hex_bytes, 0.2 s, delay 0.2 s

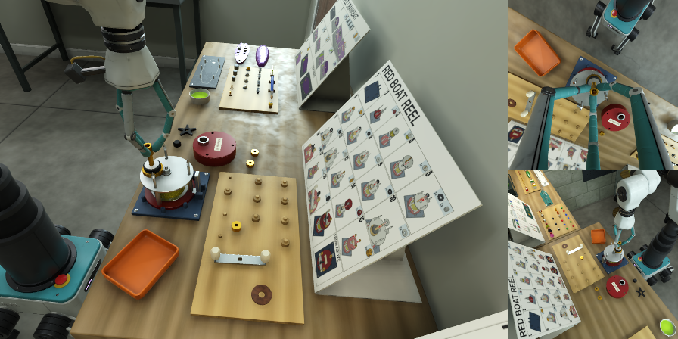R -186 397 478, 0 100 0, 7 0 100, 12, tips 0 -12 199, 12 7 199, -9 5 199. Base. Camera 530, 4 68 73, 100 -6 0

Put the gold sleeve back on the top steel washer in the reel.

7FD803846800800800FFF800800800800800800800800800800800800
